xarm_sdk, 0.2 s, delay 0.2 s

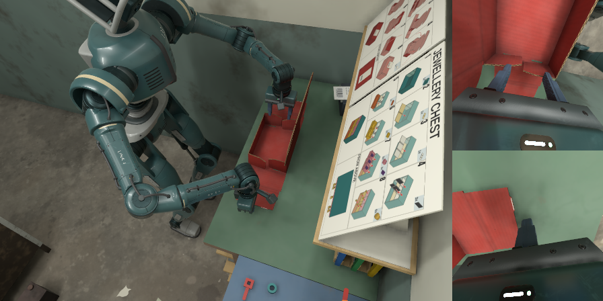R 489 -240 24, 5 -1 -100, 6 -100 1, 0. L 485 156 81, -2 0 -100, -100 0 2, 66. Base. Camera 676 -691 1041, -28 52 -81, 93 34 -11
right.set_servo_cartesian([489.4, -240.3, 24.3, 179.3, -2.6, 3.3])
right.set_gripper_position(0)
left.set_servo_cartesian([485.2, 155.7, 80.8, 178.7, 0.0, -90.3])
left.set_gripper_position(507)
base.move(0.0, 0.0, 0.0)

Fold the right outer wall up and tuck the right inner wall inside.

right.set_servo_cartesian([491.9, -234.4, 10.6, 178.7, -0.7, 3.8])
right.set_gripper_position(2)
left.set_servo_cartesian([481.6, 157.4, 66.6, 178.4, 0.4, -90.7])
left.set_gripper_position(509)
base.move(-0.2, 0.0, 0.0)
